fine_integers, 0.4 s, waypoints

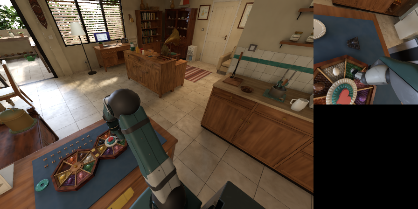R 552 -27 951, 42 31 -85, -76 -40 -51, 0, tips 58 46 114, 20 45 119, 5 40 64. Base. Camera 2 113 1650, 57 -55 -61, -70 -72 0
55168,-2686,95130,-22604,13322,-2841,0,5824,4584,11445,2039,4528,11942,546,3991,6362,0,0,0

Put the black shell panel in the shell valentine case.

52787,-13892,95064,-18148,19770,-5680,0,5821,4573,11449,2038,4511,11933,546,3997,6361,20,0,2
